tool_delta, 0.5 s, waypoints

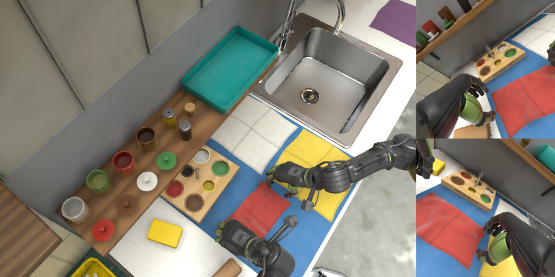R 227 974 347, -8 99 -7, -79 -1 62, 46, tips 15 16 124, 21 77 125, 4 77 126, -13 78 121, -27 79 109. L 86 938 194, 4 100 9, 78 2 -62, 45, tips 15 -17 124, 21 -77 125, 4 -77 126, -13 -78 121, -28 -79 109. Base. Camera 1038, 0 88 48, 100 0 0

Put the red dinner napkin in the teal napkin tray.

R506537511486499501494t500504500i500497501m500498500r500497500l500498500 L507471533515500503490t500491499i500504500m500503500r500503500l500502500 B500500500
